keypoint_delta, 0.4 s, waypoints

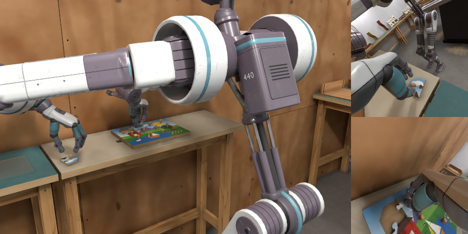R -186 505 1481, -8 98 21, 43 -15 89, 0, tips 21 46 153, 34 66 155, 8 66 155. L -415 493 1160, 4 100 0, -100 4 -7, 34, tips 21 -31 153, 34 -85 155, 9 -85 155. Base. Camera 552, 0 31 95, 100 1 0

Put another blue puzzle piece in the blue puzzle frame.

R499501499498501495502500503t501504499i499498499m500498499 L500500500496500500505499501t500501500i500499500m500501500 B500501500
